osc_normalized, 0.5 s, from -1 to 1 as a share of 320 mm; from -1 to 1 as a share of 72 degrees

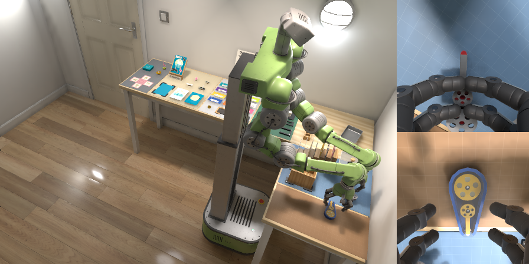R 486 -187 62, 1 0 -100, -100 5 -1, 64, tips 18 -40 147, 18 40 146, -18 40 147, -18 -40 146. L 557 -47 41, 0 0 -100, 86 51 0, 0, tips 18 8 130, 18 -5 131, -18 -9 133, -18 9 133. Base. Camera 115 -1233 1301, -25 69 -68, 93 37 3

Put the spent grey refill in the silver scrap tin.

[0.112, -0.037, 0.070, 0.000, 0.000, 0.000, -0.01, 0.000, 0.000, 0.000, 0.000, 0.000, 0.000, 0.000, 0.000, 0.000, 0.000, 0.000, 0.000, 0.005, 0.332, 0.120, 0.004, -0.002, 0.412, 1.00, 0.000, 0.000, 0.000, 0.000, 0.000, 0.000, 0.000, 0.000, 0.000, 0.000, 0.000, 0.000, 0.000, 0.000, 0.000]
